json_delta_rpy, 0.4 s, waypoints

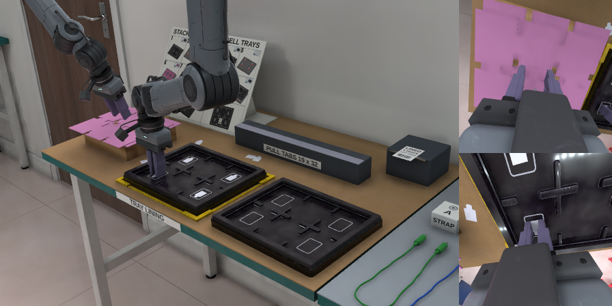R 116 86 24, 0 0 -100, -1 -100 0, 12. L 198 347 105, 34 3 -94, 5 -100 -1, 38. Base. Camera -727 -1087 732, 62 66 -42, 70 -71 -7

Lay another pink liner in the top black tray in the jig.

{"right": {"position": {"x": 10.4, "y": 0.3, "z": 25.2}, "grip": 0.28}}
